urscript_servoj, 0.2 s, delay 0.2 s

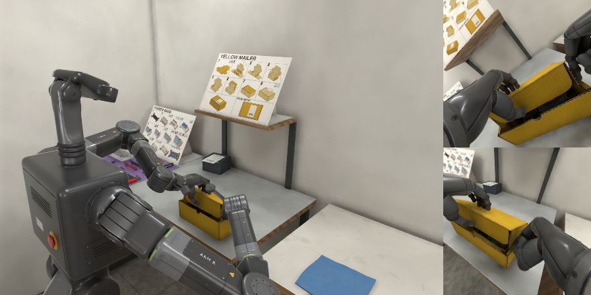R joints 39 54 -44 122 54 -50 51, 451 -118 89, 3 53 -85, 96 22 17, 0, tips 21 44 81, 18 44 123, 6 44 74, -10 40 67, -22 39 60. L joints 95 20 -108 124 23 -94 110, 460 16 115, 42 0 -91, -91 0 -42, 47, tips 15 -17 124, 21 -79 125, 4 -79 125, -12 -77 121, -27 -78 109. Torso joints 294. Base. Camera -276 -806 720, 67 66 -34, 70 -72 0
servoj([0.6836, 0.9431, -0.7716, 2.1233, 0.9438, -0.8643, 0.8887]) # right
rq_move(255) # right
set_thumb([0.021, 0.044, 0.081]) # right
set_index([0.018, 0.044, 0.123]) # right
set_middle([0.006, 0.044, 0.074]) # right
set_ring([-0.010, 0.040, 0.067]) # right
set_little([-0.022, 0.039, 0.060]) # right
servoj([1.6559, 0.3553, -1.8862, 2.1595, 0.4010, -1.6464, 1.9247]) # left
rq_move(129) # left
set_thumb([0.015, -0.017, 0.124]) # left
set_index([0.021, -0.079, 0.125]) # left
set_middle([0.004, -0.079, 0.125]) # left
set_ring([-0.012, -0.077, 0.121]) # left
set_little([-0.027, -0.078, 0.109]) # left
set_torso([0.294])
set_base([0.000, 0.000, 0.0000])

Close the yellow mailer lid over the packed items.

servoj([0.7141, 0.9518, -0.7707, 2.1351, 0.9847, -0.9095, 0.8838]) # right
set_thumb([0.022, 0.043, 0.081]) # right
set_index([0.019, 0.038, 0.120]) # right
servoj([1.6546, 0.3699, -1.8333, 2.1286, 0.5673, -1.5869, 1.8705]) # left
rq_move(118) # left
set_thumb([0.014, -0.014, 0.125]) # left
set_index([0.021, -0.082, 0.125]) # left
set_middle([0.004, -0.083, 0.125]) # left
set_ring([-0.012, -0.080, 0.121]) # left
set_little([-0.027, -0.081, 0.109]) # left
set_base([0.000, 0.000, -0.0001])
